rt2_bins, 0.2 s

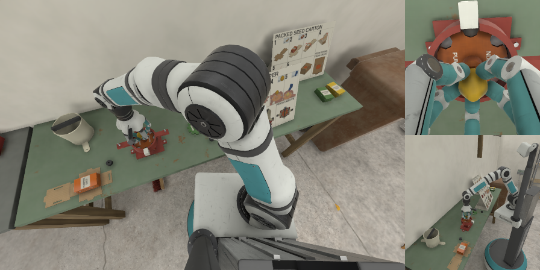R 335 470 977, 0 -1 -100, 59 81 -1, 24, tips 0 -18 145, 18 -5 145, 12 17 145, -13 17 146, -19 -5 145. Base. Camera 7 191 1581, 48 1 -87, 2 -100 0

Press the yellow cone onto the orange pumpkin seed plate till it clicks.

0 129 127 122 128 128 128 210 128 128 128 128 128 128 128 128 128 128 128 128 128 128 128 128 128 128
